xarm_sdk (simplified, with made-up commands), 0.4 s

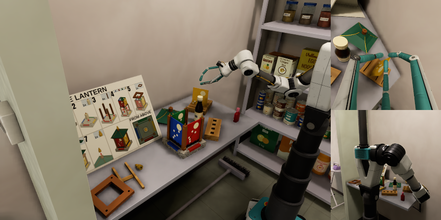R 646 36 221, 72 32 -62, 52 -84 17, 17, tips 0 -15 200, 13 7 200, -13 7 200. Base. Camera -205 1116 808, 64 -58 -50, -67 -74 1
arm.set_servo_cartesian([645.9, 35.6, 220.6, 164.5, -50.0, 44.0])
arm.set_gripper_position(85)
arm.move_thumb(0.0, -15.5, 199.7)
arm.move_index(13.1, 7.4, 199.6)
arm.move_middle(-12.8, 7.4, 199.8)
base.move(0.0, 0.0, 0.0)

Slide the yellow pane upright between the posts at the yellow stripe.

arm.set_servo_cartesian([666.2, 2.0, 200.2, 182.6, -54.7, 20.3])
arm.set_gripper_position(84)
arm.move_thumb(0.0, -14.7, 199.0)
arm.move_index(12.9, 7.7, 199.7)
arm.move_middle(-13.1, 7.6, 199.9)
base.move(0.0, 0.1, 0.0)
